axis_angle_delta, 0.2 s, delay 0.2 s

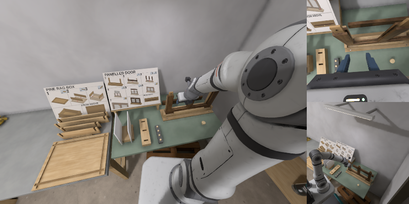R 479 -8 266, 41 10 -90, 24 -97 0, 45. Base. Camera 3 154 766, 68 4 -73, 6 -100 0

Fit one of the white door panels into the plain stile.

position: -4.9 9.7 -0.2; rotation: 0.77 0.46 0.44 1.2; gripper: 3.4
base: 0.0 0.0 0.0
